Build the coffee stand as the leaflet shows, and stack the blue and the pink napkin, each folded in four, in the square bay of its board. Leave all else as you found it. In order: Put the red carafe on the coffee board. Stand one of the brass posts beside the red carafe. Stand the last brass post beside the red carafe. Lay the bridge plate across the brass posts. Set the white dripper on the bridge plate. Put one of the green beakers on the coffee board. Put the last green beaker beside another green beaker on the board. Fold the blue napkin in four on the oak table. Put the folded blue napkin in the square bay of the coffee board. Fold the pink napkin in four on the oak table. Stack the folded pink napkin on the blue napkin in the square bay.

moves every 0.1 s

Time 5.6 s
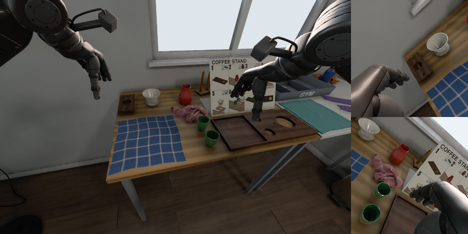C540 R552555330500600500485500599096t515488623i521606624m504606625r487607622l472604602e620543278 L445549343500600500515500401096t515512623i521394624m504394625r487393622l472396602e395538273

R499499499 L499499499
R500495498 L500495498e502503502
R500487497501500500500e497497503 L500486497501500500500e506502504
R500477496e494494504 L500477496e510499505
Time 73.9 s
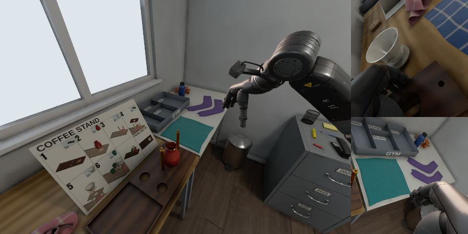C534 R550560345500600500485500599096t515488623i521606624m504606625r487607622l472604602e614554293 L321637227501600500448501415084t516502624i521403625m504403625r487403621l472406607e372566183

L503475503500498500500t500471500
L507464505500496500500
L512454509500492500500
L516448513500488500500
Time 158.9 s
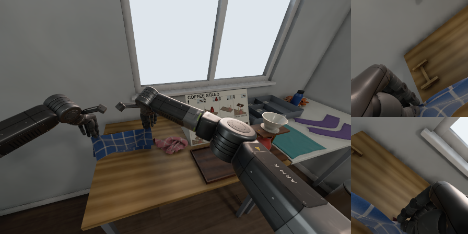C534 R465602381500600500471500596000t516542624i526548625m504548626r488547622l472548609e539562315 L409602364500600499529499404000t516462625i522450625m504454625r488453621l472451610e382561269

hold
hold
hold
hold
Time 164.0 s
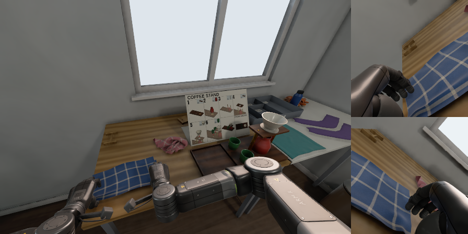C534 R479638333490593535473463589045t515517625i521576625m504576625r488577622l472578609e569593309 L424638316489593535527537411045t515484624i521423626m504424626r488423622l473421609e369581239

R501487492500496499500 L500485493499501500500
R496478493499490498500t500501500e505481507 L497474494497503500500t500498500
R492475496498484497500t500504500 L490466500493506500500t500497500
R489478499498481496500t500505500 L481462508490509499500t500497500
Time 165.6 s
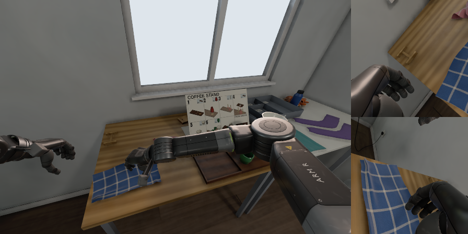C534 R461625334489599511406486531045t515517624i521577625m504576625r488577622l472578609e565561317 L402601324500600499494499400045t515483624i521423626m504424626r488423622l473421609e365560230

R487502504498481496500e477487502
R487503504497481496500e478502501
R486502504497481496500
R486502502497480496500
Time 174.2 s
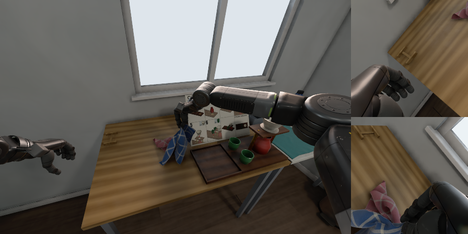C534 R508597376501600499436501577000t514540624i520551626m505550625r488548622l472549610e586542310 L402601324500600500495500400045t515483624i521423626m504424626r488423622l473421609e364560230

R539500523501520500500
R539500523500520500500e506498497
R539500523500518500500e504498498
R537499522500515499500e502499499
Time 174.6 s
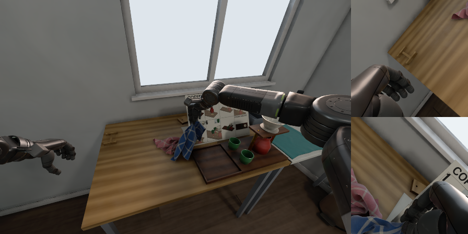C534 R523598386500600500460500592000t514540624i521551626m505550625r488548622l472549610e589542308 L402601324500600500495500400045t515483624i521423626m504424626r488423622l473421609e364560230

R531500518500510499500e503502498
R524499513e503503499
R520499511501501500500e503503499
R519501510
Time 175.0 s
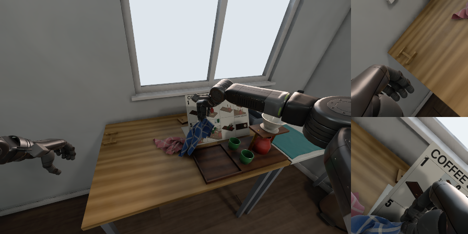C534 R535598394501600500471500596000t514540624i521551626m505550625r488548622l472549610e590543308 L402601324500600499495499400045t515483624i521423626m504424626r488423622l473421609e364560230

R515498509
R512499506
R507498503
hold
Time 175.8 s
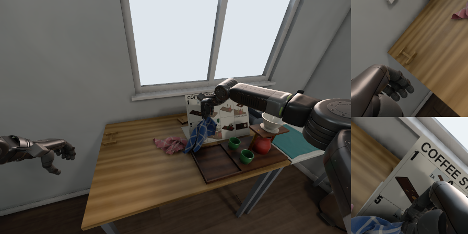C534 R540598397501600500471500596000t514540624i521551626m505550625r488548622l472549610e591544308 L402601324500600500495500400045t515483624i521423626m504424626r488423622l473421609e364560230

hold
hold
hold
hold
R499490495
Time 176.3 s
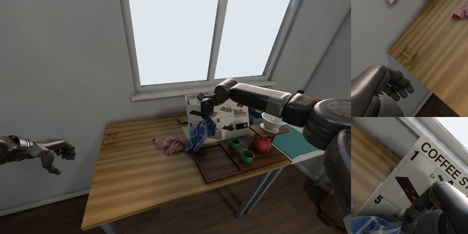C534 R540598397501600500471500596000t514540624i521551626m505550625r488548622l472549610e591544308 L402601324500600500495500400045t515483624i521423626m504424626r488423622l473421609e364560230

R497480491
R495467487
R493461483
R492456482e502477492
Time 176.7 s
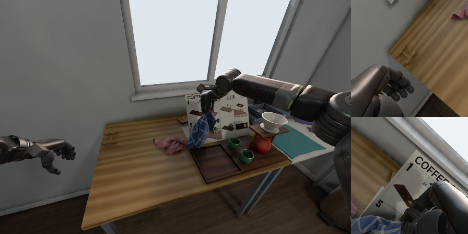C534 R538587392501600501471500596000t514540624i521551626m505550625r488547622l472549610e593539306 L402601324500600500495500400045t515483624i521423626m504424626r488423622l473421609e364560230

R489457481
R483461480499501500500
R473467478
R464478478500501500500
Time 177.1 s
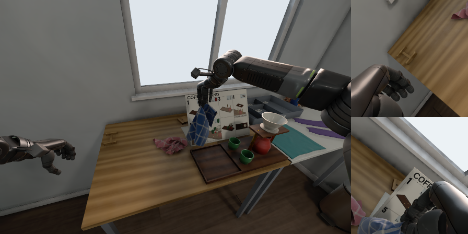C534 R529570384500600500472500596000t514540624i521551626m505550625r488547622l472549610e591531304 L402601324500600500495500400045t515483624i521423626m504424626r488423622l473421609e364560230

R457488479500501500500e480485503
R454496480500501500500e476487505
R453498481500502500500e472488506
R453499481e471490506
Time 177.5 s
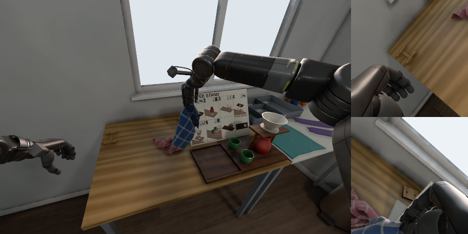C534 R511569376501600500474500597000t514540624i521551626m505550625r488547622l472549610e583525305 L402601324500600499495499400045t515483624i521423626m504424626r488423622l473421609e364560230

R453498481500501500500e469490505
R453498481500501501500e467491505
R453500481500502501500
R454499481
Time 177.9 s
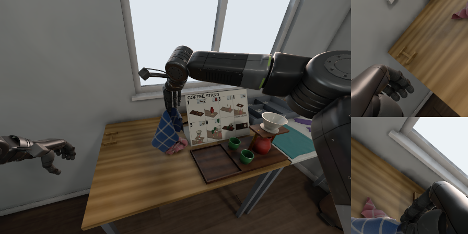C534 R494569370500600500475500597000t514540624i521551626m505550625r488547622l472549610e570521307 L402601324500600500495500400045t515483624i521423626m504424626r488423622l473421609e365560230

R453500481500502500500
R453499481e458494500
R453499481500502500500e457495498
R453498481e457497496 L501498499
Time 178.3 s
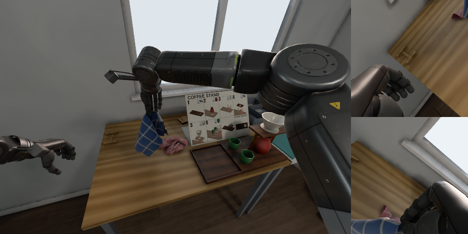C534 R472569361501600500478500598000t514540624i521551626m505550625r488547622l472549610e554520307 L402601324500600500495500400045t515483624i521423626m504424626r488423622l473421609e365560230

R455500481500501500500e456499495
R458501483500501500500e459505496
R463500485e465512499
R468502487e469517501
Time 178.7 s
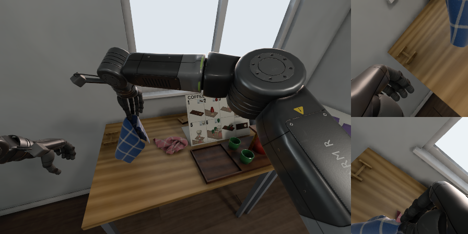C534 R455569355501600500479500598000t514540624i521551626m505550625r488547622l472549610e538521306 L403601324500600500495500400045t515483624i521423626m504424626r488423622l473421609e365559230

R473502489e474518501
R475503491e475517499
R476503491e474517498
R479502492e477513496
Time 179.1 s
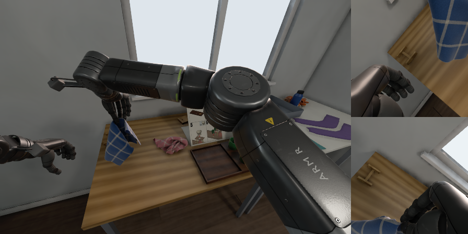C534 R444571351501600500479501598000t514540624i521551626m505550625r488547622l472549610e528528306 L403601324500600500495500400045t515483624i521423626m504424626r488423622l473421609e365560230

R485501493e483511497
R493500496e490507498
Re494503499
hold
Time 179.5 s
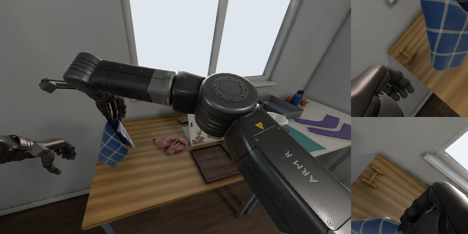C534 R441571350501600500479500598000t514540624i521551626m505550625r488547622l472549610e524531305 L403601324500600499495499400045t515483624i521423626m504424626r488423622l473421609e365560230

hold
hold
hold
hold
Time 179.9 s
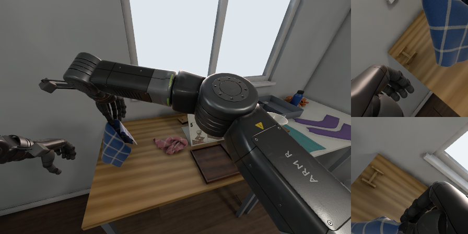C534 R441571350501600500479500598000t514540624i521551626m505550625r488547622l472549610e524531305 L403601324500600500495500400045t515483624i521423626m504424626r488423622l473421609e365560230

hold
hold
hold
hold
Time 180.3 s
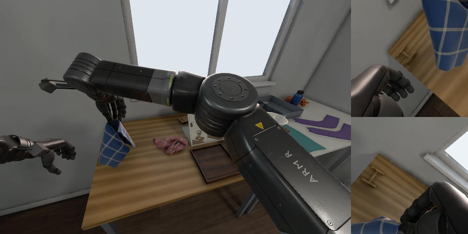C534 R441571350501600500479500598000t514540624i521551626m505550625r488547622l472549610e524531305 L403601324500600500495500400045t515483624i521423626m504424626r488423622l473421609e365560230

hold
hold
hold
hold
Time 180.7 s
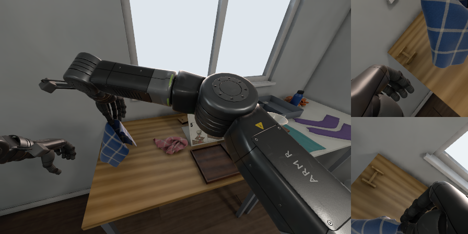C534 R441571350501600500479500598000t514540624i521551626m505550625r488547622l472549610e524531305 L403601324500600500495500400045t515483624i521423626m504424626r488423622l473421609e365560230

hold
hold
hold
hold
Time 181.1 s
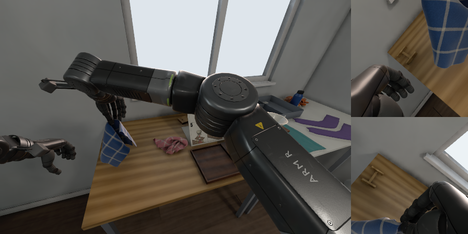C534 R441571350501600500479500598000t514540624i521551626m505550625r488547622l472549610e524531305 L403601324500600500495500400045t515483624i521423626m504424626r488423622l473421609e365560230

hold
hold
hold
hold
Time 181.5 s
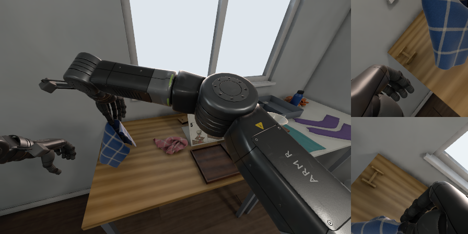C534 R441571350501600500479500598000t514540624i521551626m505550625r488547622l472549610e524531305 L403601324500600500495500400045t515483624i521423626m504424626r488423622l473421609e365560230

hold
hold
hold
hold
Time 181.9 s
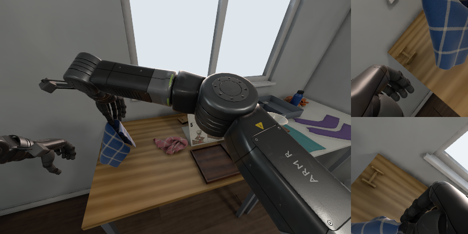C534 R441571350501600500479500598000t514540624i521551626m505550625r488547622l472549610e524531305 L403601324500600500495500400045t515483624i521423626m504424626r488423622l473421609e365560230

hold
hold
hold
hold
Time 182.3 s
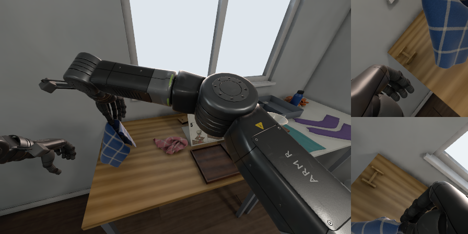C534 R441571350501600500479500598000t514540624i521551626m505550625r488547622l472549610e524531305 L403601324500600500495500400045t515483624i521423626m504424626r488423622l473421609e365560230

hold
hold
hold
hold
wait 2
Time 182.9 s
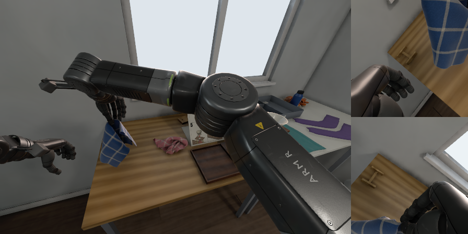C534 R441571350501600500479500598000t514540624i521551626m505550625r488547622l472549610e524531305 L403601324500600500495500400045t515483624i521423626m504424626r488423622l473421609e365560230

hold
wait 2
L501501500500499496500t500498500i500502500m500502500r500502500l500502500
L501503501501498491500t500495500i500505500m500505500r500505500l500505500
L501506501502497486500t500499500i500502500m500501500
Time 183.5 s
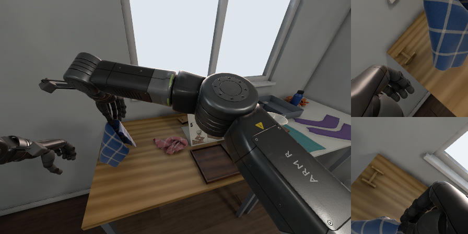C534 R441571350501600500479500598000t514540624i521551626m505550625r488547622l472549610e524531305 L403602324503600500495500400042t515482624i521425626m504425626r488424622l473422609e365560229

L501508502502497482500t500492499i500504499m500502499
L501509502502496481500t500498500i500502500m500502500
L501509502503496480500t500495499i500504499m500502499
L502509502503496481500t501489498i500507499m500504499
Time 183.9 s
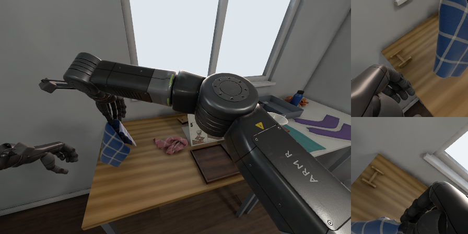C534 R441571350501600500479500598000t514540624i521551626m505550625r488547622l472549610e524531305 L404606325531595504501504400033t515477624i521429625m504428625r488428622l473426609e364561225

L501509502502497481500t500501500i500499500m500501500
L502510502502497480500i500497501m500499501
L501510502503496480500
L502510502503496480500
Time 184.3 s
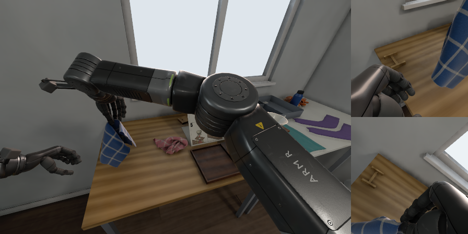C534 R441571350501600500479500598000t514540624i521551626m505550625r488547622l472549610e524531305 L405610327555583509507506400033t515477624i521429625m504429625r488428622l473426609e364563222

L502510502502496481500
L502511502502496481500
L503512503502496480500
L504512503503496480500
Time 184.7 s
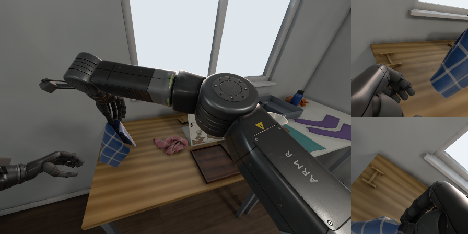C534 R441571350501600500479500598000t514540624i521551626m505550625r488547622l472549610e524531305 L406613328572568514513506401034t515477624i521429626m504428625r488428622l473426609e365566222

L506512504503496480500
L506510504502496483500
L506508503502497485500
L507507503502497485500
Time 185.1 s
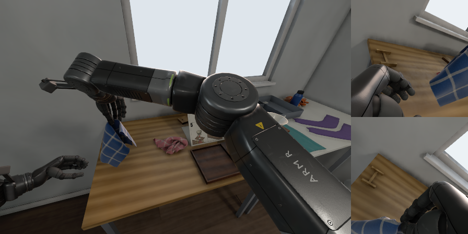C534 R441571350501600500479500598000t514540624i521551626m505550625r488547622l472549610e524531305 L409618330587545520520505402034t515477624i521429626m504428625r488428622l473426609e366574224

L508510503502497483500
L510510504502497482500
L513510506502496480500
L515509507502496481500
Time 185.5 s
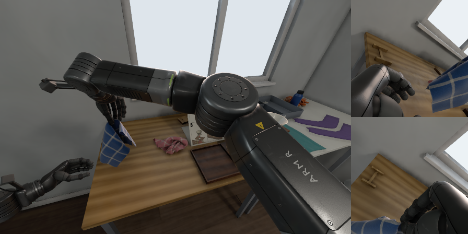C534 R441571350501600500479500598000t514540624i521551626m505550625r488547622l472549610e524531305 L412621333594521525526502403034t515477624i521429626m504428625r488428622l473426609e371592222

L514509506502497484500e523543500
L512506505502498488500e521534500
L508503502e513520500
L504500501500499498500e504507500
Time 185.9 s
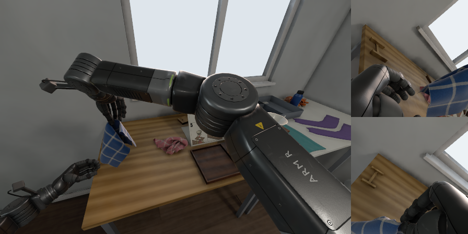C534 R441572350501600500479500598000t514540624i521551626m505550625r488547622l472549610e524531305 L417624335596504529529499404034t515477624i521429626m504428625r488428622l473426609e379605222

hold
hold
hold
hold
L507498500
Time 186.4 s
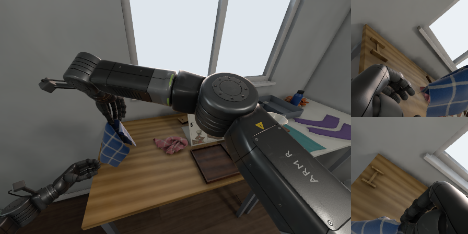C534 R441571350501600500479500598000t514540624i521551626m505550625r488547622l472549610e524531305 L417624335596504529529499404034t515477624i521429626m504428625r488428622l473426609e379605222

L514498502e507509501
L522498504e511514502
L526498505e512515503
L526498505e511513504
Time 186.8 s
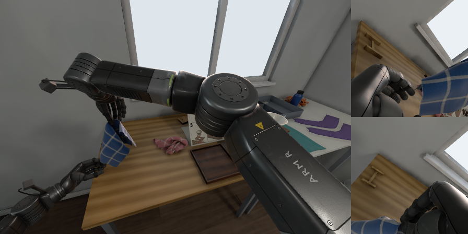C534 R441572350501600500479500598000t514540624i521551626m505550625r488547622l472549610e524531305 L424624337596504529529499404034t515477624i521429626m504428625r488428622l473426609e382610223

L524498505e511513504
L521499505e511512504
L519499504e510511505
L516499503e507508504
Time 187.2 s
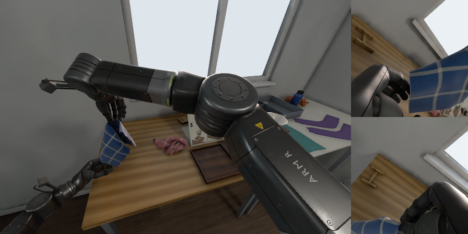C534 R441572350501600500479500598000t514540624i521551626m505550625r488547622l472549610e523531305 L432624339596504529529499404034t515477624i521429626m504428625r488428622l473426609e386615225

L513499503e504504504
L508499501e502501503
Le501500501
L501499499
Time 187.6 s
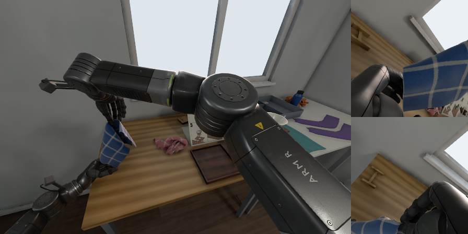C534 R441572350501600500479500598000t514540624i521551626m505550625r488547622l472549610e523531305 L436624340596504529529499404034t515477624i521429626m504428625r488428622l473426609e387616226

hold
hold
L501497499t500496500i500506500m500505500r500505500l500505500
L501496499
Li500506500m500505500r500505500l500505500
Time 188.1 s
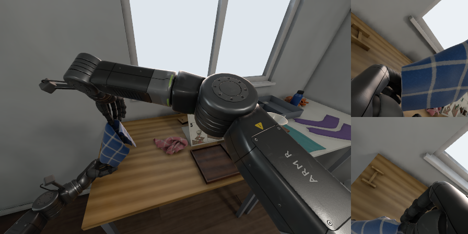C534 R441572350501600500479500598000t514540624i521551626m505550625r488547622l472549610e523531305 L436623340596504529529499404029t515475624i521432626m504431626r488430622l473429609e387615226

Lt500497501i500506500m500505500r500505500l500505500
Lt500497501i500506500m500505500r500505500l500505500
Lt500496500i500506500m500505500r500505500l500505500
Lt499494500i500506500m500506500r500505500l500505500
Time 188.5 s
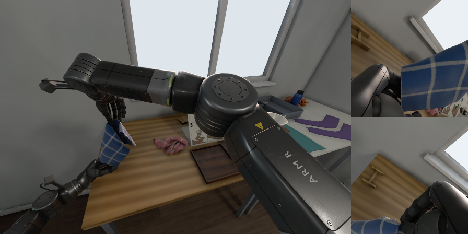C534 R441572350501600500479500598000t514540624i521551626m505550625r488547622l472549610e523531305 L436623340596504529529499404017t516471625i521440626m504438626r488437622l473436609e387615226

Lt499494500i500506500m500506500r500505500l500505500
Lt500495500i500507500m500506500r500505500l500505500
Lt500494500i500506500m500506500r500506500l500505500
Lt500494499m500506499r500506500l500505500
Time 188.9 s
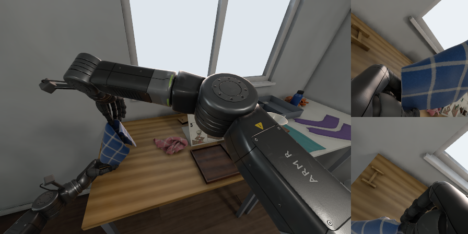C534 R441572350501600500479500598000t514540624i521551626m505550625r488547622l472549610e523531305 L436623340596504529529499404003t515464625i521447626m504445626r488444622l472442609e387615226

Lt500494500i500503499m500505500r500506500l500505500
L501498500t500494500i500505499m500505500r500506500l500505500
Lt500493500m500505500r500505500l500505500
Lt501492498m500502499l500504500
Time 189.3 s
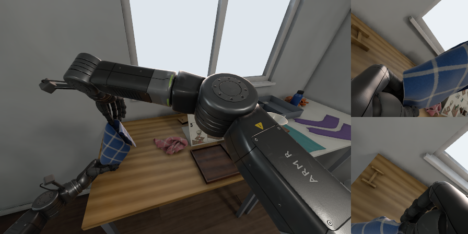C534 R441572350501600500479500598000t514540624i521551626m505550625r488547622l472549610e523531305 L436623340596504529529499404000t514462626i522449626m504450626r488451622l472448609e387615226

Lt502481493i498511496m500505497
Lt504471487i498516493m501508495
Lt505467484i498519491m501509495
Lt506467485
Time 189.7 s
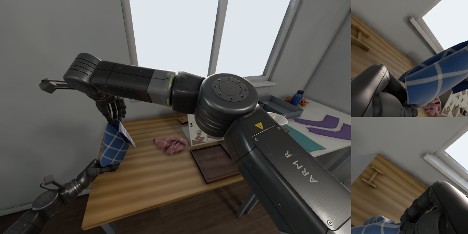C534 R441572350501600500479500598000t514540624i521551626m505550625r488547622l472549610e523531305 L436623340596504529529499404000t512461625i518450625m504452625r488453622l472451609e387615226

L501499499i501518492
hold
hold
hold
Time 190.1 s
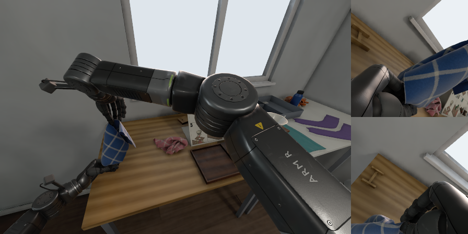C534 R441572350501600500479500598000t514540624i521551626m505550625r488547622l472549610e523531305 L435623340596504529529499404000t512458625i521452625m503451626r488453622l472451609e387615226

hold
hold
R503498502501500500500 L496494502500500504500
R505497506501499500500 L491489504499500508500
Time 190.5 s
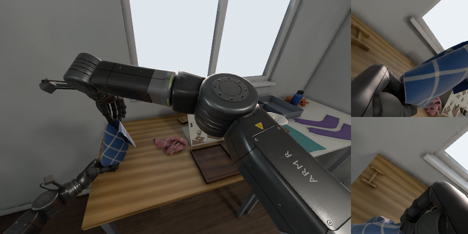C534 R441572351501600500479500598000t514540624i521551626m505550625r488547622l472549610e524531305 L435623340596506529529499404000t512458625i521452625m503451626r488453622l472451609e386614226

R507495511502498501500 L484482508498499513500
R509495514502497501500 L481478511497499516500
R510495515503496501500 L479474513497499518500
R510496515503496500500 L478474512497499518500
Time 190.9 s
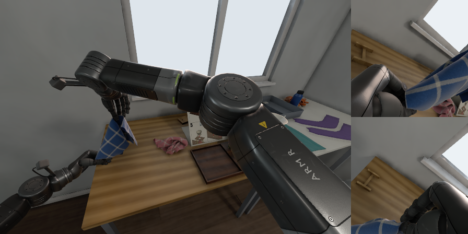C534 R444570356500600503475497597000t514540624i521551626m505550625r488547622l472549610e527531307 L428616345592526529530502405000t513457624i521451625m503451626r488453622l472451609e375598231

R511497515503496500500 L478472512497499518500
R511498515502497501500 L478471511497499518500
R511499515502497501500 L479471512497499518500
R511499515503497501500 L481472512497499517500e494469512
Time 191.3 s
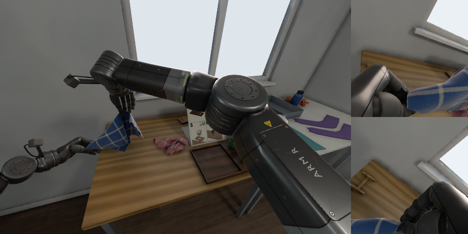C534 R448570363499600506471494595000t514540624i521551626m505550625r488547622l472549610e530532308 L418606349583548529530505405000t513456624i522451625m503451626r488453622l472451609e369581236

R510501515503496501500 L483470513497498516500
R510503515503496501500 L484469513497498516500
R509505514503496500500 L486468513497499517500
R508505514503496500500 L488468514497499517500
